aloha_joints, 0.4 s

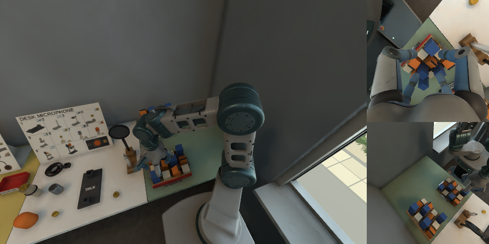R joints 41 -103 7 117 1 56 58, 343 179 183, 1 0 -100, 100 5 1, 73, tips 0 -46 157, 46 0 157, 0 46 157, -46 0 157. Torso joints 586. Base. Camera 18 141 779, 67 -19 -72, -27 -96 0
[0.718, -1.793, 0.124, 2.034, 0.010, 0.975, 1.015, 0.46, 0.000, -0.046, 0.157, 0.046, 0.000, 0.157, 0.000, 0.046, 0.157, -0.046, 0.000, 0.157, 0.586, 0.000, 0.000, 0.000]

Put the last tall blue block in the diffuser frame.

[0.754, -1.783, 0.037, 2.043, 0.012, 1.061, 0.968, 0.47, 0.000, -0.047, 0.157, 0.047, 0.000, 0.157, 0.000, 0.047, 0.157, -0.047, 0.000, 0.157, 0.586, 0.000, 0.000, 0.000]
